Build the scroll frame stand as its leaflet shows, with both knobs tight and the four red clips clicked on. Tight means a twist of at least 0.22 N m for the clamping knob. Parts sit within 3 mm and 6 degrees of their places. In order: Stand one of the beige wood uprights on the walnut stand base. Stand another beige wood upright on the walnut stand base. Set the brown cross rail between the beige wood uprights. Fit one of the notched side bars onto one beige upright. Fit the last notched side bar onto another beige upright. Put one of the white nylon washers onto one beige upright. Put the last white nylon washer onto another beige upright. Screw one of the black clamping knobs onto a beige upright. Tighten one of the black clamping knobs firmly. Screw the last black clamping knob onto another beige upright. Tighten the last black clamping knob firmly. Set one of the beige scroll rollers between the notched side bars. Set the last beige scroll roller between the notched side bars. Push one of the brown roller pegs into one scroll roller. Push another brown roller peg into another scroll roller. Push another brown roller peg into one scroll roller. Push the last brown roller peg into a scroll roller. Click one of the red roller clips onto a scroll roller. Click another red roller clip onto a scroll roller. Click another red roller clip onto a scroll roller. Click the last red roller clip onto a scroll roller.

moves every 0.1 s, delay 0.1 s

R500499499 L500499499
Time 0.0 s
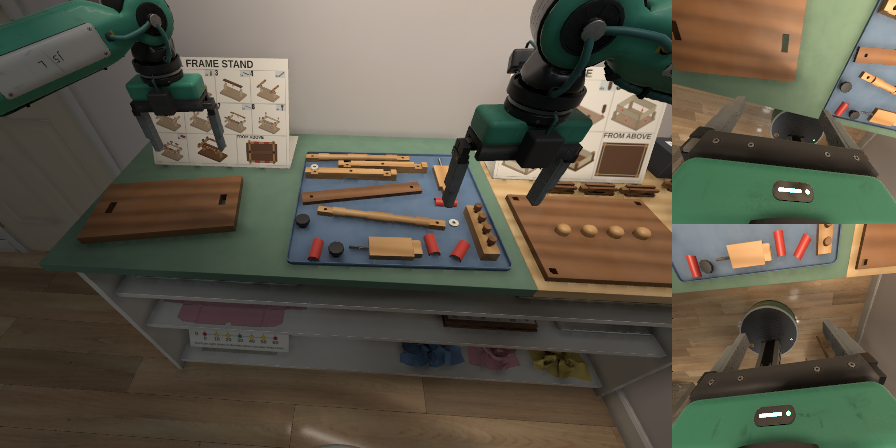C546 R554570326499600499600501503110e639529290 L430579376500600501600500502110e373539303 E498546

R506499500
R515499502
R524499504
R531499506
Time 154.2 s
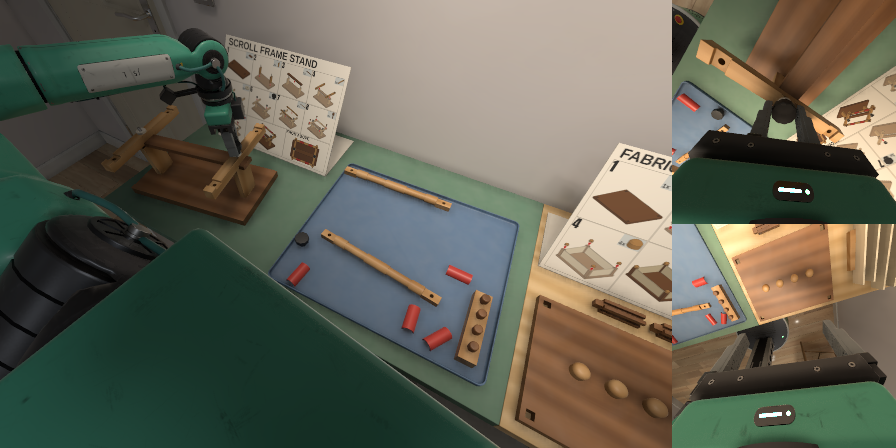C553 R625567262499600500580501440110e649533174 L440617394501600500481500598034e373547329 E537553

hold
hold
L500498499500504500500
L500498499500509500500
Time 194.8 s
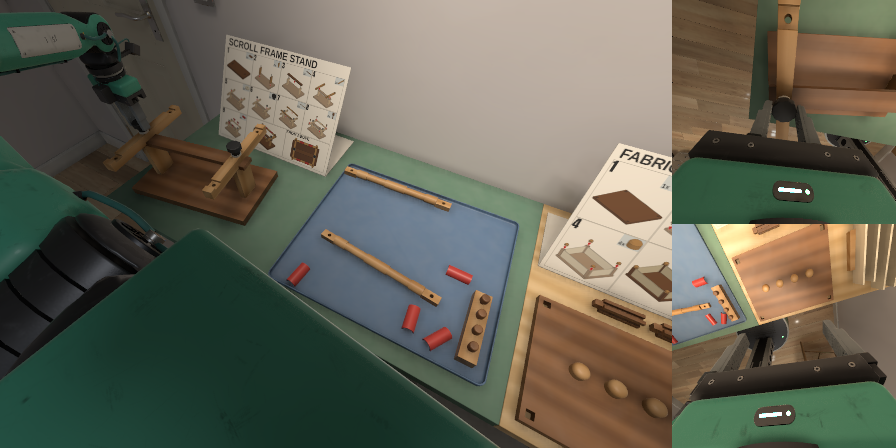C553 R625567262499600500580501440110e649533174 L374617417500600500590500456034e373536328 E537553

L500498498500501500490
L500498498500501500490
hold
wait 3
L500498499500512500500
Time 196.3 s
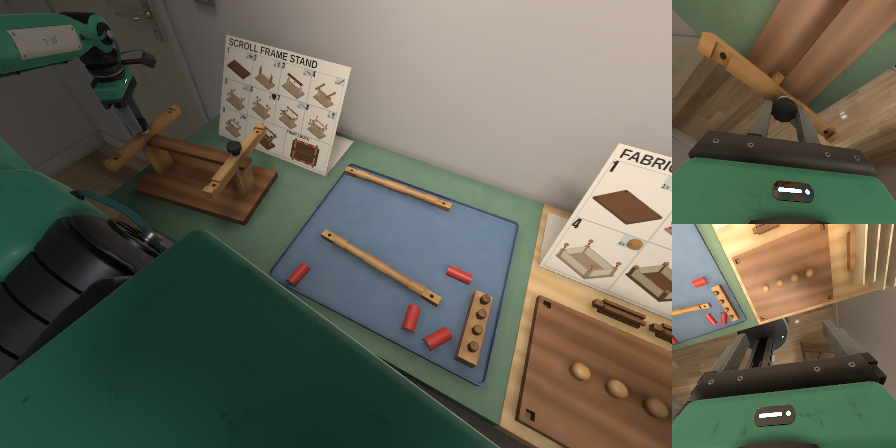C553 R625567262499600500580501440110e649533174 L374617418499600500507501400034e373538327 E537553

L501499498501547500500
L501499499500547500500
L501499499500548500500
L501499498500548499500
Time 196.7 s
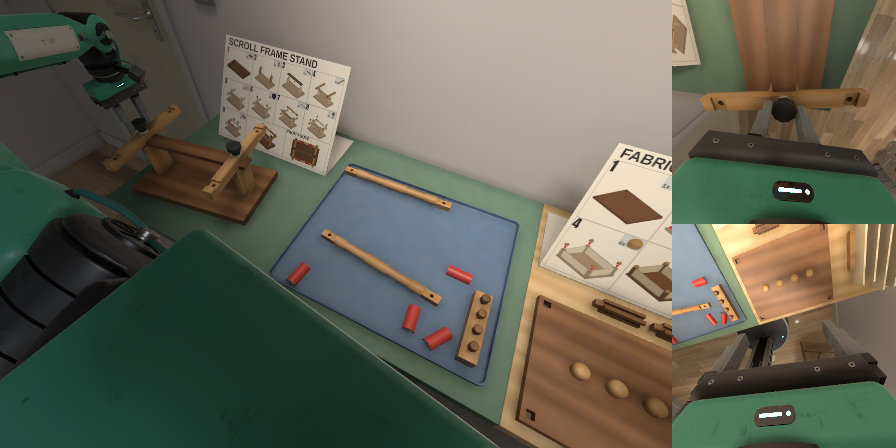C553 R625567262499600500580501440110e649533174 L374617418499600502440501420034e372538326 E537553

L501499498500547499500
L501499498500547499500
L501499498501547499500
L501499498501547499500
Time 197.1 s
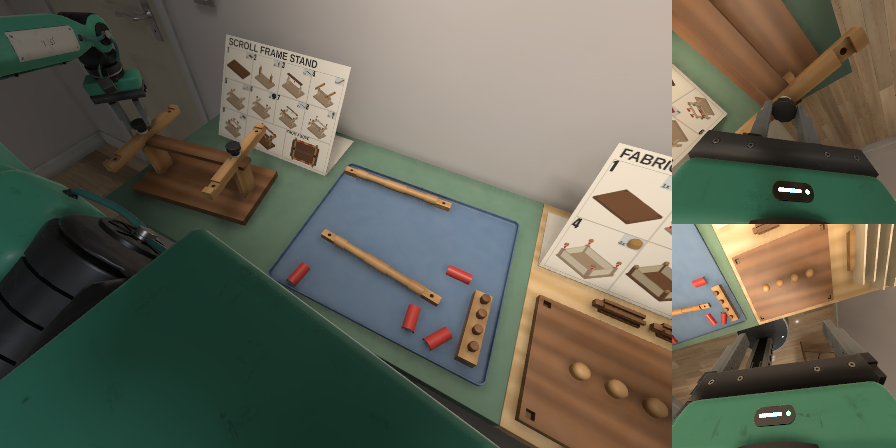C553 R625567262499600500580501440110e649533174 L374617418500600502402500479034e372538326 E537553

L501499498500548499500
L501499499500548499500
L501500499499547499500
L501499498499547499500
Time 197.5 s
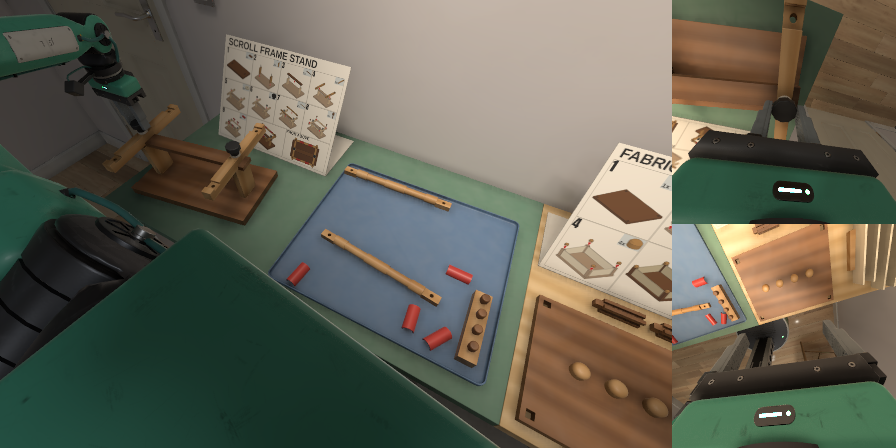C553 R625567262499600500580501440110e649533174 L374617418501600503413499549034e372539326 E537553

L500499497499548499500
L500499497499548499500
L500499497499545500500
L500498498500490500500
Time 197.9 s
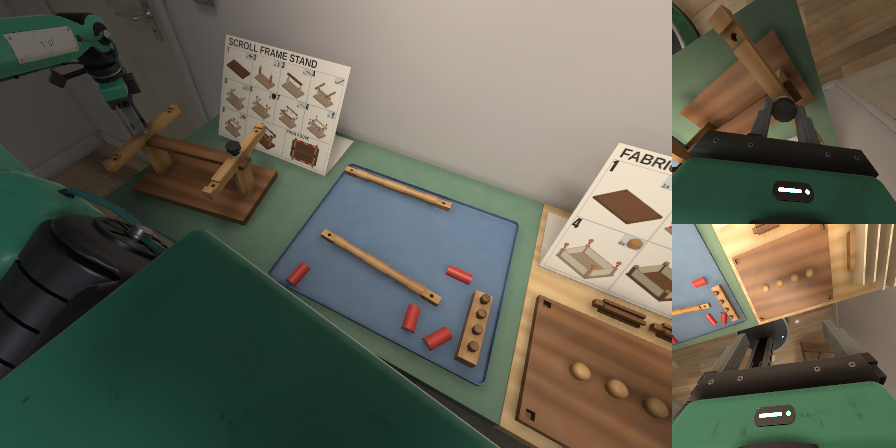C553 R625567262499600500580501440110e649533174 L374617418502600502466499594034e371540326 E537553

hold
hold
hold
hold
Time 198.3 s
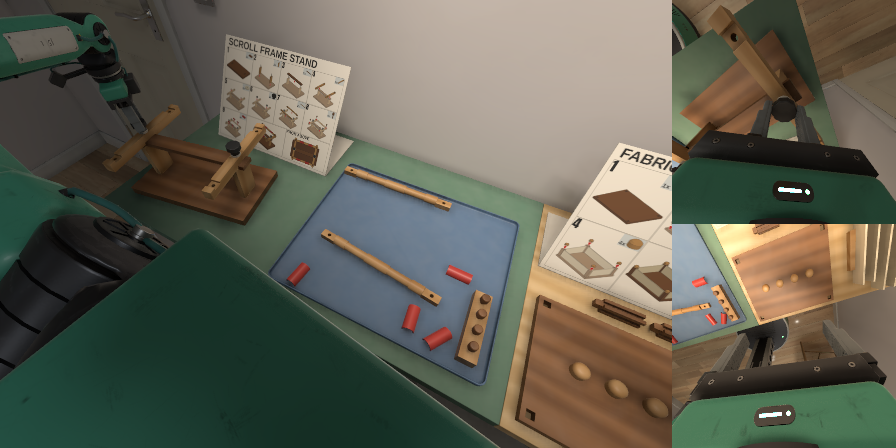C553 R625567262499600500580501440110e649533174 L374617418502600502458499591034e372539326 E537553

L500498498500504500500
L500499498500509500500
L500499498500514500500
L500499498500516500500
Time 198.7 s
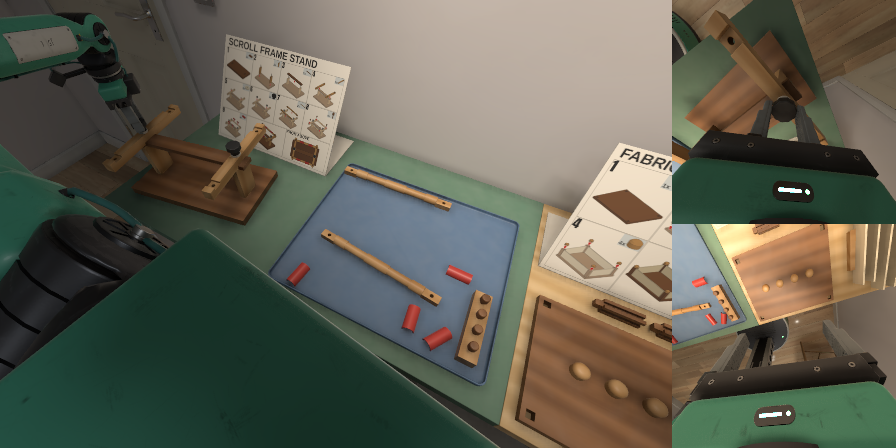C553 R625567262499600500580501440110e649533174 L374617418502600502466499594034e372539326 E537553

L499499498500518500500
L499499498500517500500
L499499498500511500500
hold
